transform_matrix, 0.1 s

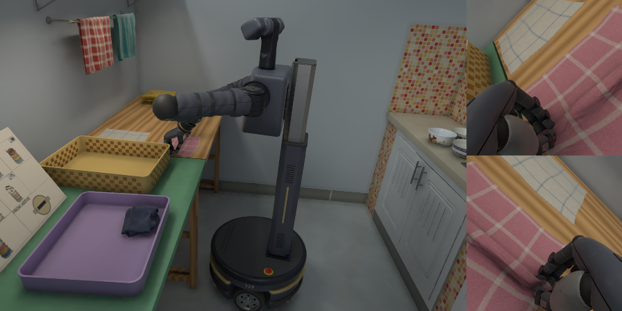R 461 -87 14, 1 0 -100, 97 24 1, 0, tips 15 37 122, 21 52 124, 4 53 124, -12 51 122, -28 53 109. L 440 115 14, 1 0 -100, -100 1 -1, 1, tips 16 -38 122, 20 -52 124, 4 -54 124, -13 -52 122, -27 -54 110. Base. Camera -124 1442 679, 18 -88 -43, -97 -23 5
right matrix: -0.241 0.971 0.011 0.461 0.971 0.241 0.004 -0.087 0.002 0.012 -1.000 0.014; gripper: 0.000; thumb: 0.015 0.037 0.122; index: 0.021 0.052 0.124; middle: 0.004 0.053 0.124; ring: -0.012 0.051 0.122; little: -0.028 0.053 0.109
left matrix: -0.014 -1.000 0.011 0.440 -1.000 0.014 -0.005 0.115 0.004 -0.011 -1.000 0.014; gripper: 0.001; thumb: 0.016 -0.038 0.122; index: 0.020 -0.052 0.124; middle: 0.004 -0.054 0.124; ring: -0.013 -0.052 0.122; little: -0.027 -0.054 0.110
base: 0.000 0.000 0.000

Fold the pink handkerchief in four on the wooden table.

right matrix: -0.240 0.971 0.010 0.461 0.971 0.240 0.002 -0.087 0.000 0.010 -1.000 0.010; thumb: 0.016 0.046 0.119; index: 0.020 0.046 0.122; middle: 0.004 0.052 0.123; ring: -0.012 0.050 0.122; little: -0.028 0.052 0.109
left matrix: -0.013 -1.000 0.012 0.439 -1.000 0.013 -0.003 0.116 0.002 -0.012 -1.000 0.011; gripper: 0.000; thumb: 0.016 -0.048 0.119; index: 0.020 -0.047 0.122; middle: 0.004 -0.051 0.123; ring: -0.013 -0.050 0.122; little: -0.027 -0.052 0.110
